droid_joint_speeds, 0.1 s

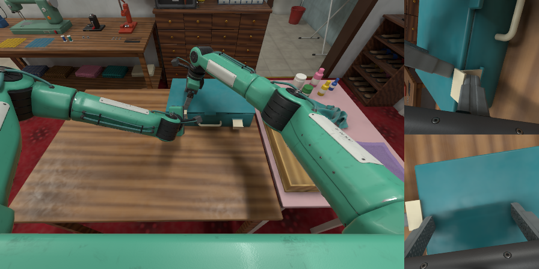R joints 76 -2 -73 40 84 -77 -54, 754 73 115, -1 35 -94, 100 2 0, 110. L joints 89 29 -121 108 15 -61 22, 656 84 92, 80 -14 -58, -58 0 -81, 0. Torso joints 631. Base. Head 0 52. Camera 123 0 636, 62 0 -78, 0 -100 0

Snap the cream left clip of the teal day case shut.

[0.00, 0.00, 0.00, 0.00, 0.00, 0.00, 0.00, 0.00, 0.00, 0.00, 0.00, -0.02, 0.01, 0.02, -0.01, 1.00, 0.000, 0.000, 0.000, 0.00, 0.00, 0.00]
